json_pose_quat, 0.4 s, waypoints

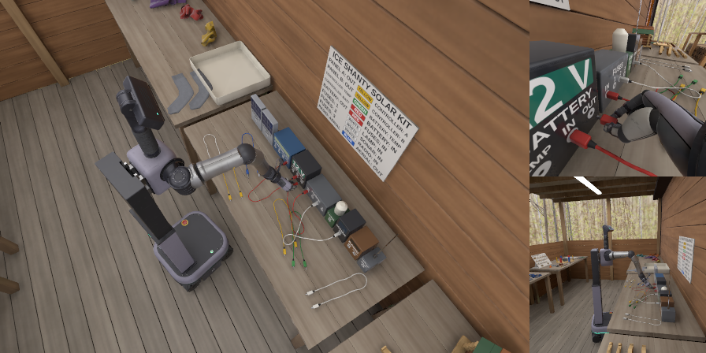R 558 -384 849, 67 -18 -72, -26 -97 0, 2, tips 14 29 104, 14 49 106, 5 38 53, -8 36 46. Base. Camera -165 -856 2340, 37 36 -86, 71 -71 1
{"arm": {"position": [0.558, -0.384, 0.849], "rotation": [0.047, 0.920, -0.121, 0.370], "gripper": 0.002, "thumb": [0.014, 0.029, 0.104], "index": [0.014, 0.049, 0.106], "middle": [0.005, 0.038, 0.053], "ring": [-0.008, 0.036, 0.046]}, "base": [0.000, 0.000, 0.000]}

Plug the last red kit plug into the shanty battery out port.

{"arm": {"gripper": 0.000, "thumb": [0.015, 0.056, 0.091], "index": [0.019, 0.021, 0.091], "middle": [0.005, 0.038, 0.052]}}
